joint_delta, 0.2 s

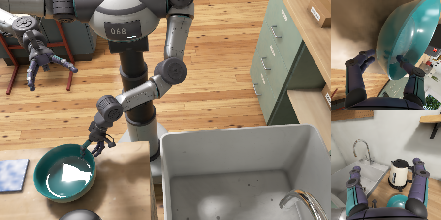R joints 140 64 54 128 22 28 -2, 404 -135 394, 87 48 -7, 48 -87 6, 83, tips 0 -50 96, 8 49 97, -8 49 97. L joints 54 -6 112 64 39 55 13, 412 -130 59, 41 -49 -77, 50 -59 63, 36, tips 0 24 96, 8 -24 97, -8 -24 97. Torso joints 426. Camera 883 100 868, -61 2 -79, 6 100 -3

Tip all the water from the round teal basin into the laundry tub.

L504443489365526446449492t500495500i500505500m500505500
